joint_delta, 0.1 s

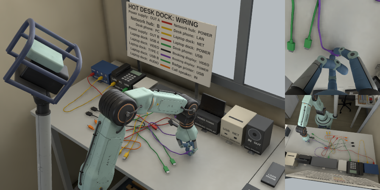R joints 11 8 101 2 57 23, 463 -85 30, 1 -1 -100, 82 -57 1, 21, tips 0 29 102, 10 6 146, -14 7 148. Torso joints 41. Base. Camera -501 -759 1179, 59 56 -58, 65 -76 -7

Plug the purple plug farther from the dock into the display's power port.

R500479516501502507485t500500499i490500495m511498496 B500500500
